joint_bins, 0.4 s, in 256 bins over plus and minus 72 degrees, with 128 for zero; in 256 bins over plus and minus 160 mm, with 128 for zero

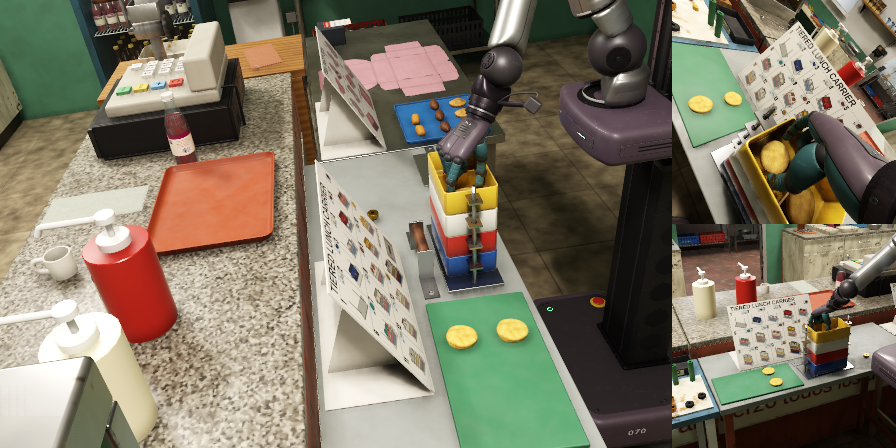R joints 20 27 53 124 90 -16 -103, 439 217 203, 0 1 -100, 86 52 0, 39, tips 15 9 125, 15 82 126, 6 45 63, -10 42 56, -22 42 51. Torso joints 757. Base. Camera 688 1254 872, 1 -83 -56, -99 7 -13

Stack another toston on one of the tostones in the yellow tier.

140 120 154 119 167 109 103 101 128 129 128 128 129 128 128 127 134 128 127 134 128 127 133 128 128 128 128
